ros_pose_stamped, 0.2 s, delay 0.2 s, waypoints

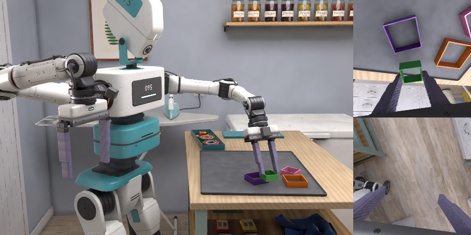R 308 -523 1096, 0 0 -100, 0 -100 0, 128. L 610 98 935, 34 -30 -89, 67 74 0, 49. Base. Camera 975 -1213 1418, -49 85 -21, 87 50 -1
right_pose: {position: {x: 0.3078, y: -0.5227, z: 1.0958}, orientation: {x: -1.000, y: 0.000, z: 0.000, w: 0.000}}
right_gripper: {position: 0.1280}
left_pose: {position: {x: 0.6095, y: 0.0984, z: 0.9348}, orientation: {x: 0.351, y: 0.907, z: -0.082, w: 0.220}}
left_gripper: {position: 0.0493}
base: {forward: 0.0000, left: 0.0000, turn_left: 0.000}

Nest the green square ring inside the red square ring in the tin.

right_pose: {position: {x: 0.3084, y: -0.5214, z: 1.0960}, orientation: {x: -1.000, y: 0.000, z: 0.000, w: 0.000}}
left_pose: {position: {x: 0.5366, y: 0.1736, z: 0.9562}, orientation: {x: 0.355, y: 0.905, z: -0.084, w: 0.217}}
left_gripper: {position: 0.0463}
base: {forward: -0.0007, left: 0.0001, turn_left: 0.000}
